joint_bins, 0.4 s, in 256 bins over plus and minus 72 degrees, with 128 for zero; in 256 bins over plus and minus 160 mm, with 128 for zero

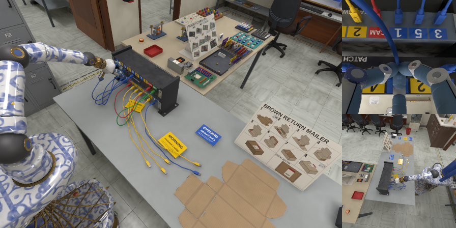R joints -58 58 -46 84 47 11 -62, 712 272 185, 74 1 -68, 32 88 36, 0, tips 0 -9 145, 7 3 145, -3 2 143. Torso joints 585. Base. Camera 166 -582 944, 52 38 -77, 67 -74 8

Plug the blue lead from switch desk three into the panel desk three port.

130 132 126 121 131 133 127 0 128 121 132 137 133 134 123 131 133 128 128 128 128
